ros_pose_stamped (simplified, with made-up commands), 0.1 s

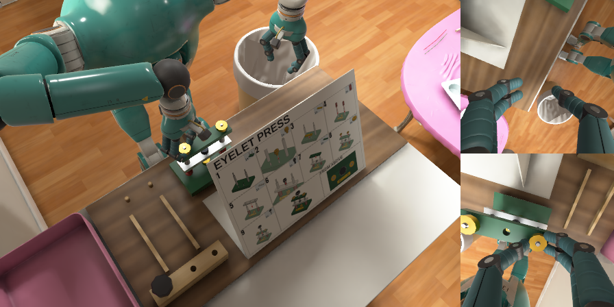R 415 -102 169, 0 0 -100, 33 -94 0, 20, tips 0 -20 146, 12 18 147, -12 17 146. L 374 232 214, 0 0 -100, -93 -37 0, 46, tips 0 32 145, 12 -31 146, -12 -31 146. Base. Camera 834 -287 900, -40 31 -86, 60 80 1
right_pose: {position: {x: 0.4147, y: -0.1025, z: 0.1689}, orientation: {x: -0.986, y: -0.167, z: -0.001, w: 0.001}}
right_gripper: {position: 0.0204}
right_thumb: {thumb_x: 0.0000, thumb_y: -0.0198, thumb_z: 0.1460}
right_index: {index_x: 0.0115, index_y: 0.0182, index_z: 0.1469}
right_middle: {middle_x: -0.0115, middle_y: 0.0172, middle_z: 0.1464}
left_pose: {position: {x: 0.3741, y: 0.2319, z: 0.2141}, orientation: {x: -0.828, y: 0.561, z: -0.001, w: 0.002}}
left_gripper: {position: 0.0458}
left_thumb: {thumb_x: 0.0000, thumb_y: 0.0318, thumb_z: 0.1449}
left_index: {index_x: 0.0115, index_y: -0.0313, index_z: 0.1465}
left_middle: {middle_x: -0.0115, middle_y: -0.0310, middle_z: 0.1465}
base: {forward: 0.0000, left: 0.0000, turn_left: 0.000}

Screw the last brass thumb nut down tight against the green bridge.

right_pose: {position: {x: 0.4154, y: -0.1031, z: 0.1754}, orientation: {x: -0.985, y: -0.171, z: -0.001, w: 0.001}}
right_gripper: {position: 0.0239}
right_thumb: {thumb_x: 0.0000, thumb_y: -0.0218, thumb_z: 0.1460}
right_index: {index_x: 0.0115, index_y: 0.0207, index_z: 0.1468}
right_middle: {middle_x: -0.0115, middle_y: 0.0202, middle_z: 0.1464}
left_pose: {position: {x: 0.3740, y: 0.2317, z: 0.2142}, orientation: {x: -0.828, y: 0.561, z: -0.001, w: 0.002}}
left_gripper: {position: 0.0462}
left_thumb: {thumb_x: 0.0000, thumb_y: 0.0312, thumb_z: 0.1450}
left_index: {index_x: 0.0115, index_y: -0.0312, index_z: 0.1464}
left_middle: {middle_x: -0.0115, middle_y: -0.0309, middle_z: 0.1464}
